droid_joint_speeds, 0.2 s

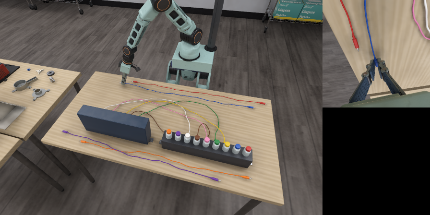R joints 31 37 -32 123 53 12 -23, 253 -424 40, 4 -31 -95, 99 13 0, 11. Torso joints 330. Base. Camera 1171 133 936, -63 -19 -75, -26 96 -3

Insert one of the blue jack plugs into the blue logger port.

[-0.36, -0.42, -0.33, 0.11, -0.48, 0.29, -0.09, 1.00, 0.000, 0.000, 0.000, 0.00]
